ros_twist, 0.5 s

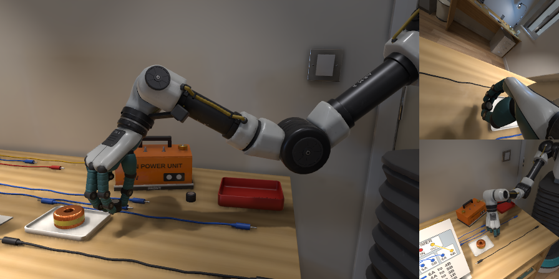R 628 -200 882, 0 0 -100, 73 69 -1, 17, tips 15 30 124, 24 60 126, 7 62 125, -10 43 56, -22 42 51. Base. Camera 539 359 1138, -15 -96 -23, -99 15 3

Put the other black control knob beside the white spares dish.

twist: {linear: {x: 0.014, y: 0.037, z: -0.070}, angular: {x: 0.01, y: 0.00, z: 0.22}}
gripper: {position: 0.001}
thumb: {thumb_x: 0.000, thumb_y: 0.000, thumb_z: 0.000}
index: {index_x: 0.000, index_y: 0.000, index_z: 0.000}
middle: {middle_x: 0.000, middle_y: 0.000, middle_z: 0.000}
ring: {ring_x: 0.000, ring_y: 0.000, ring_z: 0.000}
little: {little_x: 0.000, little_y: 0.000, little_z: 0.000}
cmd_vel: {linear: {x: 0.000, y: 0.000}, angular: {z: 0.000}}
